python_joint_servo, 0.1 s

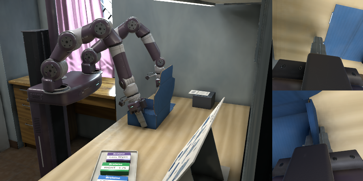R joints -13 34 23 107 -128 11 146, 492 -121 21, 41 -6 -91, -11 -99 2, 13. L joints 12 52 -7 106 5 23 -21, 501 278 32, 11 -1 -99, -8 -100 0, 0. Torso joints 686. Base. Camera 797 -1186 535, -29 91 -30, 95 30 -2
right.servo_j([-0.235, 0.599, 0.408, 1.859, -2.228, 0.199, 2.543])
right.gripper.move(0.013)
left.servo_j([0.216, 0.907, -0.117, 1.843, 0.088, 0.404, -0.371])
left.gripper.move(0.000)
torso.move(0.686)
base.move(0.000, 0.000, 0.000)

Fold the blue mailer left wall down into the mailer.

right.servo_j([-0.246, 0.629, 0.369, 1.883, -2.174, 0.225, 2.496])
right.gripper.move(0.000)
left.servo_j([0.213, 0.905, -0.116, 1.845, 0.083, 0.399, -0.367])
